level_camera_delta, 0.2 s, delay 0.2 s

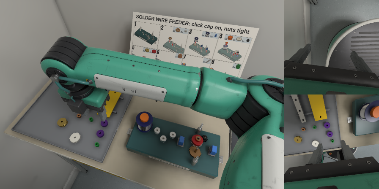R -154 427 248, -1 100 1, 95 1 -32, 49. L -439 1002 21, 4 99 15, 91 2 -41, 110. Camera 1434, -3 80 60, 100 3 0

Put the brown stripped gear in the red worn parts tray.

R619500468499500499500 L500500500500500500500
